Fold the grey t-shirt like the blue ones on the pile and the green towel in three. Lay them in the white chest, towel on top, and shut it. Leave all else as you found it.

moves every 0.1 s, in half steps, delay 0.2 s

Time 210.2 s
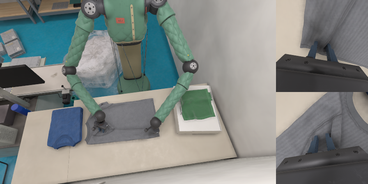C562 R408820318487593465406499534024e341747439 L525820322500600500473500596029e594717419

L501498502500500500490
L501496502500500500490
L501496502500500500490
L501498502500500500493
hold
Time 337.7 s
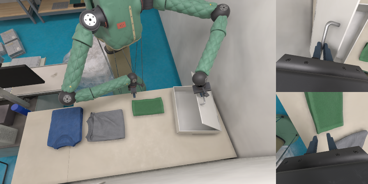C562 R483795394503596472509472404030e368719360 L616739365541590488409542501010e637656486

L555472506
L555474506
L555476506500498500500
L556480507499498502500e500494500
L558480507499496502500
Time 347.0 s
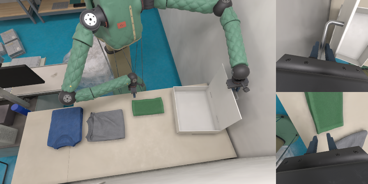C562 R483795394503596472509472404030e368719360 L664724365534594491406534501021e641652497

hold
hold
R501496498500500500510 L494486505
R504492493 L491470508
R508486488 L483446509
R510484486500500500514 L472430510
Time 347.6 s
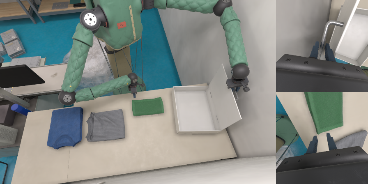C562 R483794393503596472509472404030e368719360 L663722365534593491406534499021e641652497

R510486486502502501500 L461430505e493472483
R511486485504504499500 L450440499
R514486483508508500500 L436458491
R514488483510510501520 L429476485500498500540
R518490482513512500500 L427494480500498500540
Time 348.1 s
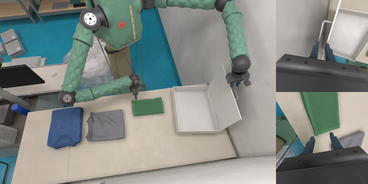C562 R487791389502597475507474404049e369717358 L653707366534593490406535499021e641644499

R520492481513512500500 L429510478500496500540e482506450
R525492480508512500500 L438528477497488503522e480514444
R527492479504512499500 L447542475494480506500e480528444
R532494478503512497500 L453556475494476506500e479538445
R533496475503512497500 L460562475492474506500
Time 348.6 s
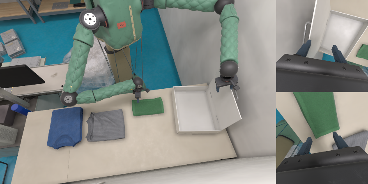C562 R493789383499599484496484401069e373717357 L635710359534594491406533492070e639644490

R533496475503510497500 L460566473492474506500
R535496473503510497500 L460566473492474506500
R535496475504512499500e536502492 L458566473493476504500e471546443
R535494473504512499500e538500491 L458568473493476504500e469546443
R535494473503512497500 L456566472492474506500e468548446
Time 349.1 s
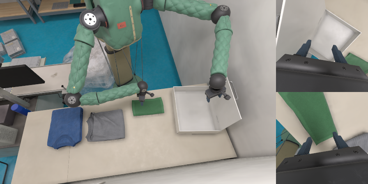C562 R502789376500599488485488402069e379719356 L624728351530595493409527467070e634654479

R535496473503512497500 L458568473494474506500e466554448
R537496476503510497500 L462564474494476506500e465552450
R544496478503512497500 L463568476492474506500
R555498483503512497500 L468572482492474506500
R565498486503512497500 L473572485491476508500
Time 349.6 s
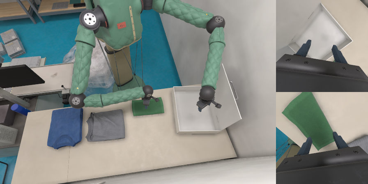C562 R513788368501600492474492404069e387719354 L613747342527596494419519444070e628665468

R576500492503512497500 L478576489493476508500e468556469
R583500494503512497500 L481580492493476508500e466558469
R586500493501512496500 L481578492493476508500e465560470
R585500495501514496500 L479580494493476508500e463564470
R583500494501514496500 L481576492493476508500e462566474
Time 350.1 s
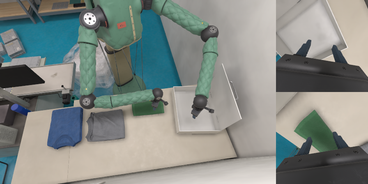C562 R533789365503600495463497407069e403723354 L607769338521597494434510426070e622678462

R583500494501512496500 L481576492493478508500e461566478
R566500497501510496500 L485560495494482506500e465550477
R551498499501508496500 L488546498494486505500
R523498499 L494520500498492501500
R506498502 L494504500
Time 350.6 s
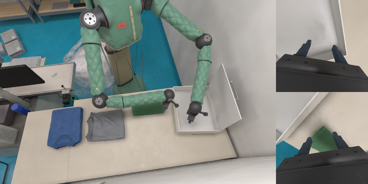C562 R554790363505600497452500412069e423727357 L602790335516598492450501413070e616692459

hold
hold
L499496502
hold
hold
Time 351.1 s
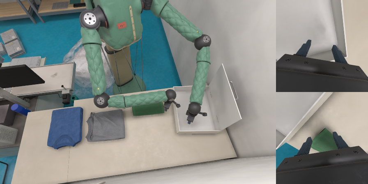C562 R556790363506600497452500413069e426728357 L602792335515598492452500412070e615694458

R498496501 L501498502
hold
L499496502
R498498501
hold
B500500499
B500500497
B499501494
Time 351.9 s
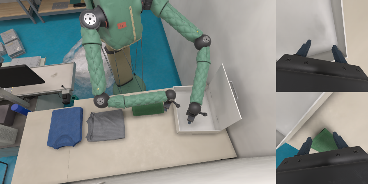C562 R556790363506600497452500413069e426728357 L602792335515598492452500412070e615694458

B499501490
B499501487
B499501487
B499501485
B499501484
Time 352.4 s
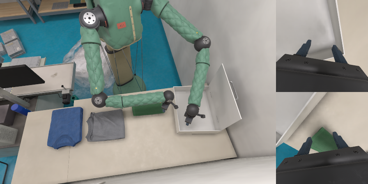C562 R551790360506600496449500414069e421728359 L597792331515598492449500414070e613694454

B499501485
R499496502 B499501486
B499501487
B499501490
B499501493
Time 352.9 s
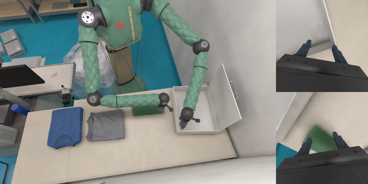C562 R542790355506600496444500417069e412728362 L586792324515598491444501417070e609694446

hold
hold
B500500499
hold
B500500498
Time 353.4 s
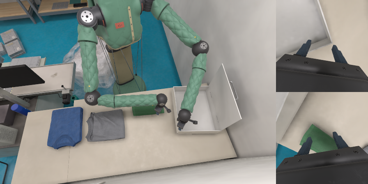C562 R539790354506600496442500418069e409728363 L582792322515598490443501418070e608694443

hold
B500500497
B500500496
B500501496
B499501496
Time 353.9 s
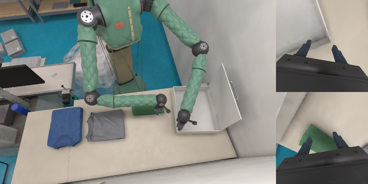C562 R537790353506600496442500419069e408728363 L580792321514598490442500419070e607694442

B499500495
B500500494
B500501494
B499501494
B499500493
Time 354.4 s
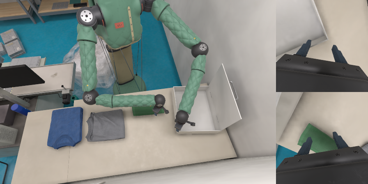C562 R534790352506600496440500420069e405728364 L577792319514598490440500420070e606694439

B500500492
B500501492
B499501493
B499501492
B499501491
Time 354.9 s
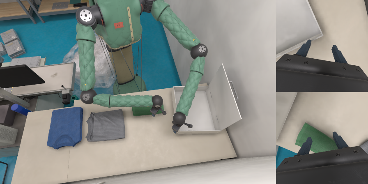C562 R530790350506600496438500421069e401728366 L571792316514598490438501421070e604694435

B499501491
B500500492
B500500492
B499501491
B499501491
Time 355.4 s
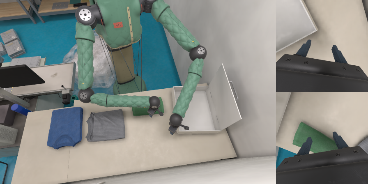C562 R524790349505600495436500423069e396728368 L565792313514598489436500423070e601694431

B499501491
B499501491
B500501492
B500500492
B499500492
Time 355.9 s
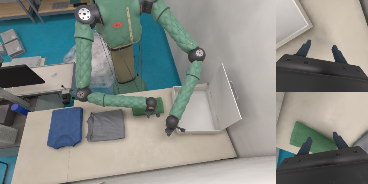C562 R519790347505600495433500426069e391728371 L558792310513598489433500426070e598694427

B499501491
B499501492
B499501493
B500500493
B500500493
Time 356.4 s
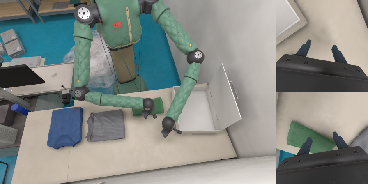C562 R513790345505600495431500428069e386728374 L551792307513598488431501428070e595694423

B499501494
B499501494
B500500494
B500500495
B500501495
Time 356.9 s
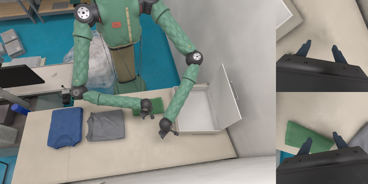C562 R509790344505600495429500430069e383728376 L546792305513598488429501429070e593694419

B500501496
B499500497
B499500497
B500500497
hold
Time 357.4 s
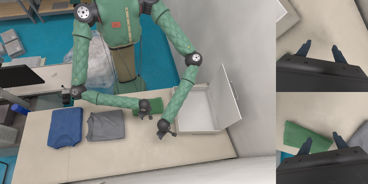C562 R506790343505600495428500431069e381728377 L542792303512598488428501431070e591694417

hold
hold
B500500499
hold
B500500498
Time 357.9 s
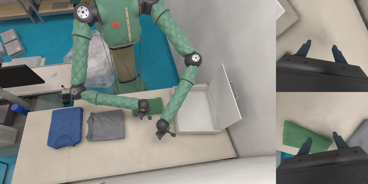C562 R505790343505600495427500431069e380728378 L541792303512598488428501431070e590694417

B500501497
B499501495
B499500494
B500500494
B500501494
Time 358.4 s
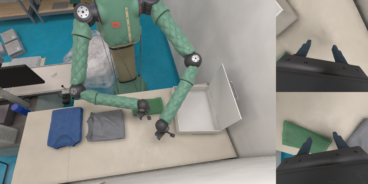C562 R503790343505600495427500432069e378728379 L539792302512598488427500432070e589694415

B499501492
B499501490
B499501490
B499501490
B499501488
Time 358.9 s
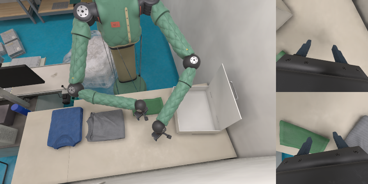C562 R498790342505600495425500434069e374728381 L533792300512598487425500434070e586694412

B499501487
B499501487
B499501487
B499501486
B499501485
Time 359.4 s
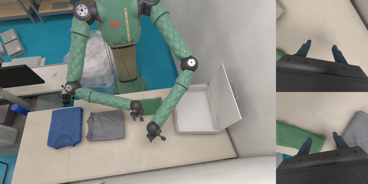C562 R490790341504600494422500438069e368728386 L523792298511598487422500437070e582694407

B499501484
B499501484
B499502483
B499502483
B498501483
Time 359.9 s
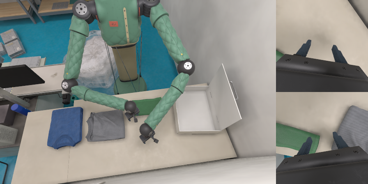C562 R480790340504600494418500442069e361728392 L510792295510598486418500442070e575694400

B498501483
B499502482
B499502482
B499501483
B499501482
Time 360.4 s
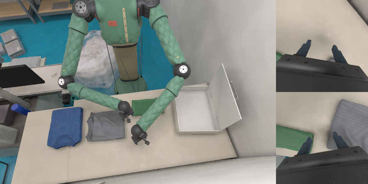C562 R468790339504600494415500448069e353728399 L495792293510598485415500448070e567694393

B498501482
B498502483
B499502483
B499501483
B499501483
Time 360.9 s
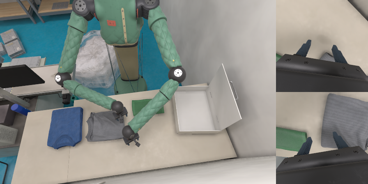C562 R456790340503600494411500454069e345728407 L480792291509598485411501454070e559694387

B499501483
B498502483
B498502485
B499501485
B499501486
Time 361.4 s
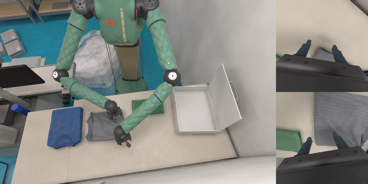C562 R445790341503600494408500460069e338728415 L465792291508598484409501459070e550694381

B499501486
B499501486
B499501487
B499501488
B499501489
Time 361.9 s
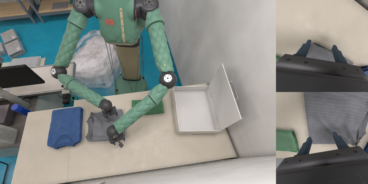C562 R435790342503600493406500465069e333728423 L453792291507598484406501465070e542694377

B499501489
B499501490
B500501491
B500501493
B499500493
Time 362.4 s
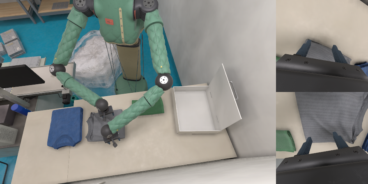C562 R428790344502600493405500469069e329728429 L443792292506598484405501469070e536694374

B499500494
B500501495
B500501496
B500500497
hold
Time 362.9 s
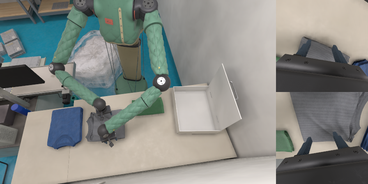C562 R424790345502600493404500471069e327728432 L437792293506598483404501471070e533694372

B500500499
B499501490
B498502473
B497504458
B496504452
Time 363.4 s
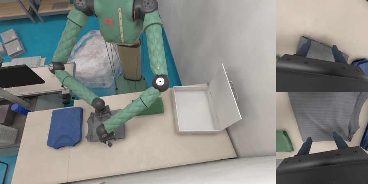C562 R421790346502600493404500473069e326728435 L434792293505598483404500473070e530694371

B496504456
B497503468
hold
hold
hold
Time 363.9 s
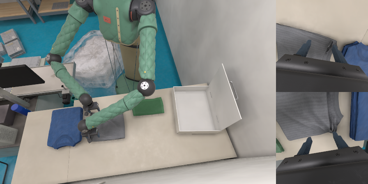C562 R395790355501600493401500488069e315728457 L400791302503598483401501487070e508694363

L502498501499500502500
hold
L498494506
hold
hold
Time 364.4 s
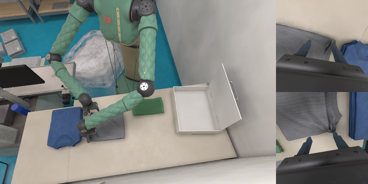C562 R395790355501600493401500488069e315728458 L400792301502598483401500488070e507695363

hold
R499500502 L501498502500500500504
R493510502 L493508502502500501500
R484522504498502499500 L482518503502502499500
R474536504496502499500 L469530505504504499500
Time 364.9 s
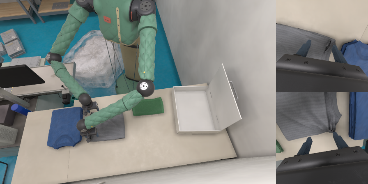C562 R394790355501600493401500488069e315728458 L399792302502598482401500488070e507695363

R467544505494502498500 L463540505506504500500
R467548505494504498500 L462546507506502500500
R470552503494504498500 L465544504506502500500
R476554503 L474548504
R482554503 L482552503500502500500e424536531
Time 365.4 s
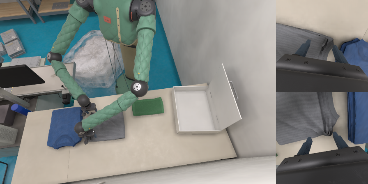C562 R388801356502599490400501490069e313731464 L391801302502599488400501490074e495701367

R489558501 L489556503500502500500
R496556501e521518492 L493554502
R499548502e519514491 L498546501
R500534500 L499532502
R502516501 L501514502
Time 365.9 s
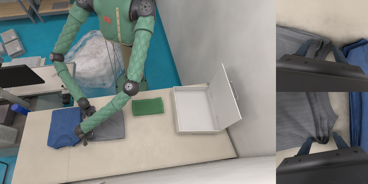C562 R383817356502599488400501491069e314736467 L386817302502599490400502492074e482710372

hold
hold
R501498502 L504496501
hold
hold
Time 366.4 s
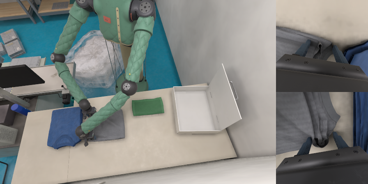C562 R382822356502599488400501491070e316738467 L385822302502599490400501492074e479713374

hold
R502500501 L501498502
R502502501 L502500501
L504502501
L504502501
R502502501 L503504503
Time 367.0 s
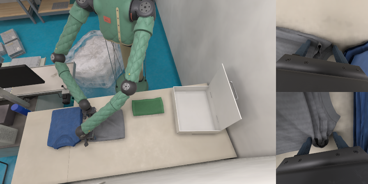C562 R382822356503599488400502491070e316738467 L385823302502599490400502492074e479713375

hold
hold
R502502501 L504502501
hold
hold
